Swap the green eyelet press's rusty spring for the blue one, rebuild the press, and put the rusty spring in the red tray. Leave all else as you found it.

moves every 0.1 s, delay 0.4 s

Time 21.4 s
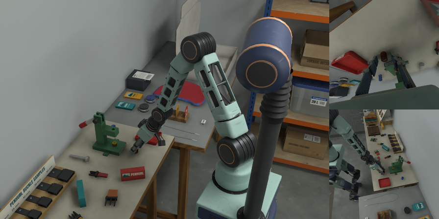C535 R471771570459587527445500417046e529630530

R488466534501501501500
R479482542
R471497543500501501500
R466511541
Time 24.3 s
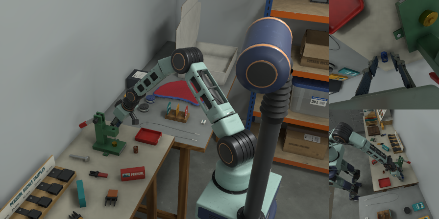C535 R442771609458586529443500418046e521652549

hold
hold
R500499500
R500492500
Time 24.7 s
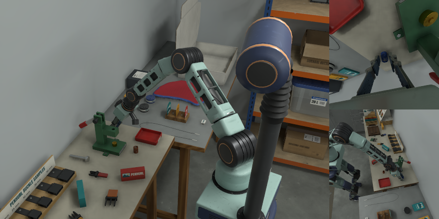C535 R442772610458586529443500418025e521652549

R500483499
R503473494500499500500
R506466489500497500500
R510462482500495500500
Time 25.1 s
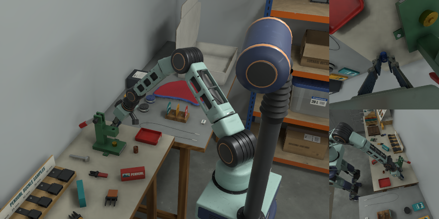C535 R442771610458586529443500418021e521652549

R512461475500493500500
R512463470500492500500
R511464467500491500500
R507469464499491500500
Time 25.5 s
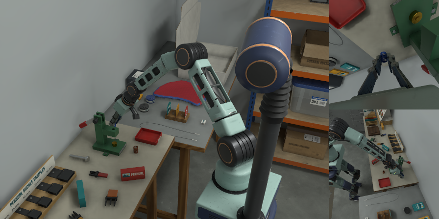C535 R444759606457586529445500417021e529641544

R503473461499491500500
R498482461499492500500
R495493465499494500500
R495505478499496500500
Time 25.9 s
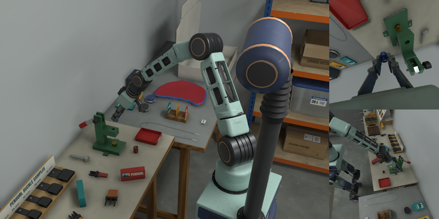C535 R449743593454585524455501411021e540630536

R496510490
R499508497
R500503500
R500500500
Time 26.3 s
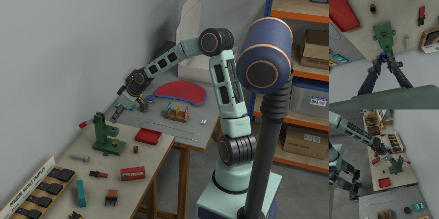C535 R448737579452586519463500407021e543625531

hold
hold
R500504500
R499508500
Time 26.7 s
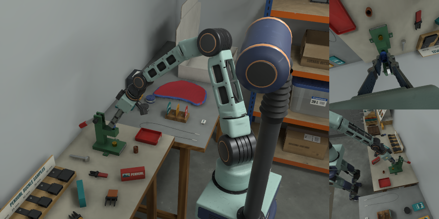C535 R447740576451586518465500406021e542626532

R499509500
R500507500
hold
hold
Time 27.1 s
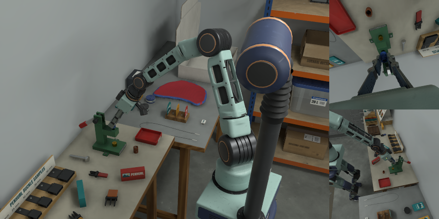C535 R447741576451586518465500406021e542626532

R500501500
hold
R500501500500500500525
hold
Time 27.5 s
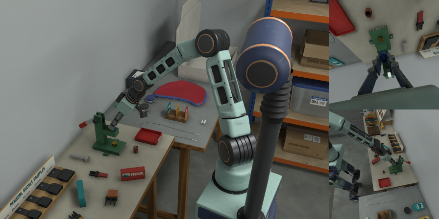C535 R447743576451586518465500406021e541627533

hold
hold
hold
hold
R501496500
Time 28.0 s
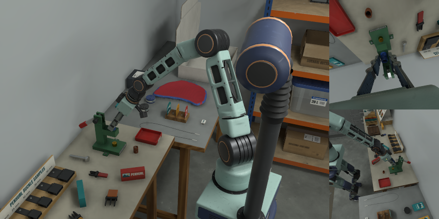C535 R447743576451586518465500406042e541627533

R503488499
R504478495
R505470490
R499471480501500501500
R489479469501500503500
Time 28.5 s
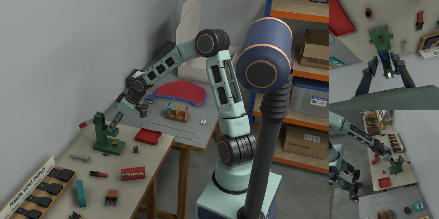C535 R447743576451586518465500406046e541627533

R480494463501499504500
R475512466501499504500
R474527473501500504500
R474536482502500504500
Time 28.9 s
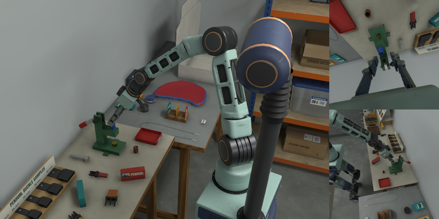C535 R448732571451585518465500406046e546622525

R476541488502500504500
R478543493501500504500
R481541496501500503500
R484536497501500503500
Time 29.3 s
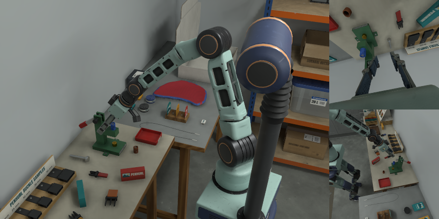C535 R438735558446582520465500406046e538621518

R487529498501500503500
R490521499501500502500e478514497
R495512500e486508495
Re494504497
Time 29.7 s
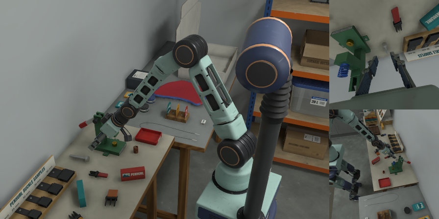C535 R429753554441578521466500406046e520629519

hold
hold
hold
R496506502
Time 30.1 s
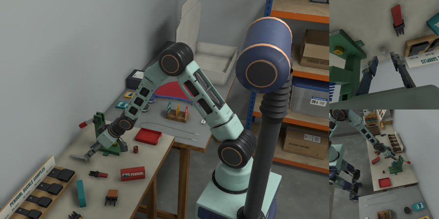C535 R424762553439576522466500406046e510635518

R493512504
R491517506500499500500
R491518506
R493516505
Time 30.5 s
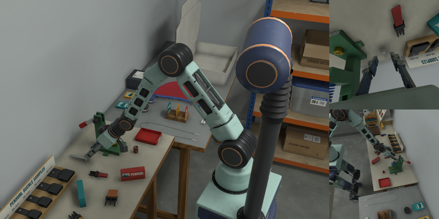C535 R424762553439576522466500406046e510636518

R495512503
R498506501
hold
hold
